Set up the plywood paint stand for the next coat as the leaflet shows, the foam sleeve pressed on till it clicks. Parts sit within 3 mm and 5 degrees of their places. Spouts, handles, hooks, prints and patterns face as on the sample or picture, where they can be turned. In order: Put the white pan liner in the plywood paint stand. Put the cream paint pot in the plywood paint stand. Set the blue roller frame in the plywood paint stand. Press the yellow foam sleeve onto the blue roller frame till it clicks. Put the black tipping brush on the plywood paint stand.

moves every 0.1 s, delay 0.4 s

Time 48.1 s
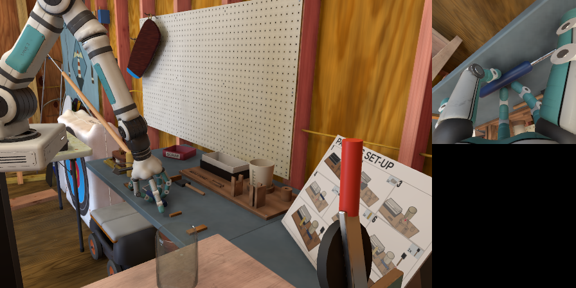C515 R452614504522596516576473559022t500482643i612464630m511515644r489516644l390464631e393463496

Rt500523484i492502507m487482487r513482487l506502505
Rt500522486i495502504r511484489l506502505
Ri497501502m490484489l506502505
Ri497501502r510484489l506502505
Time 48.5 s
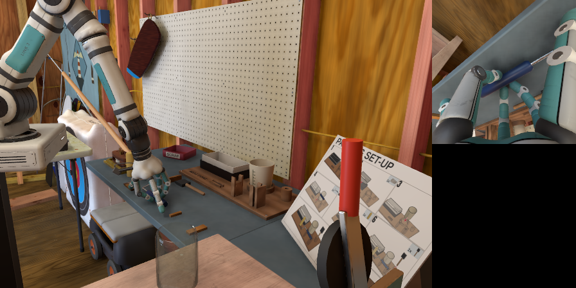C515 R452614504522596516576473559019t500482645i609465632m510514645r490514645l389464631e393463496

Ri497501502l506502504
Ri495501503l506502504
R500498500
R504491500i496501502l505502503
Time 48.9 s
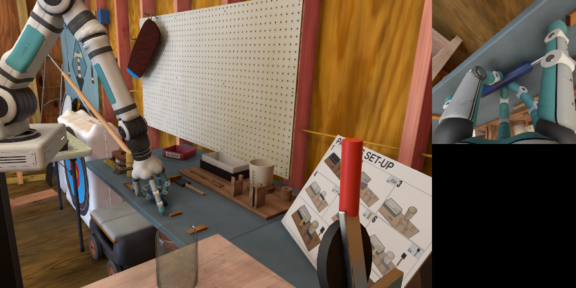C515 R452614504522596516576473559017t500483644i602467639m509514644r491514644l396466637e393463496

R511484500499500501500i497501502
R524481500498500503500i497501502
R536481500497500504500i497501502m491483489r509483489l503501501
R544481499497500504500
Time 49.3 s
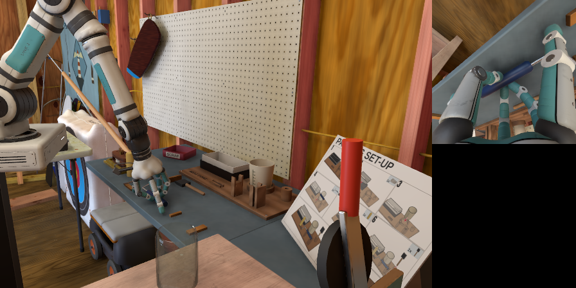C515 R452614504522596516576473559017t500483644i597468641m509514644r491514644l403468641e392463496

R549480498496500504500i500501500l503501501
R551481499496500505500m491483488l504501502
R551482500496501505500
R551483500496501504500i499500500
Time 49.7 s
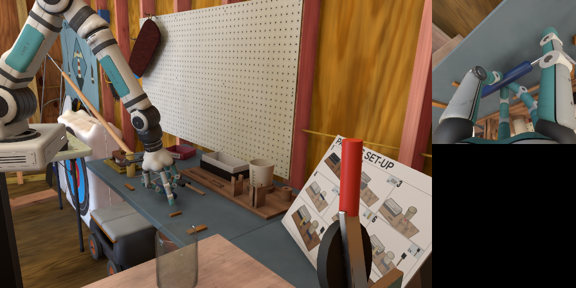C515 R465606504517598513577478560017t500483644i594469644m509514645r491514645l407470643e394464497

R552484499496500504500
R552485499496500504500
R551487500496500504500i498501501
R547488500496500504500
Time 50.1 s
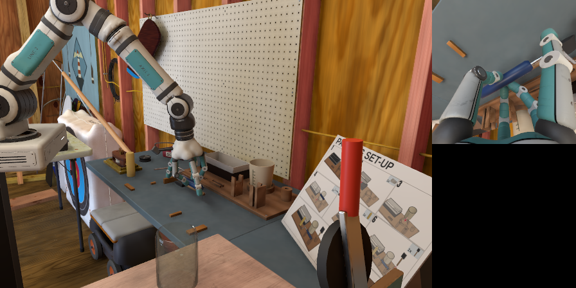C515 R487599504510599507579488561017t500483644i594470643m509513645r491513645l411471645e404472499

R540490500497500503500i497501501
R536491500497500502500
R531494499497500502500
R526498499498500502500
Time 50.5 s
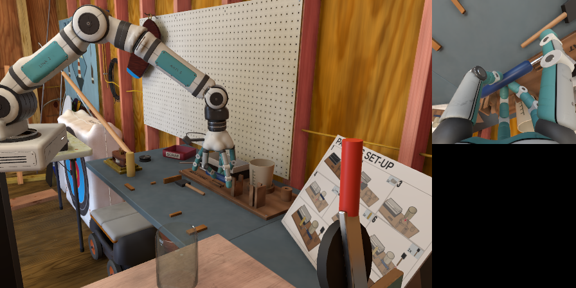C515 R509593504502600501579498561017t500483644i592470644m509513645r491513645l411471646e418487500

R518500500
R507501500
R501501500t500522485m492482488r508483488
hold
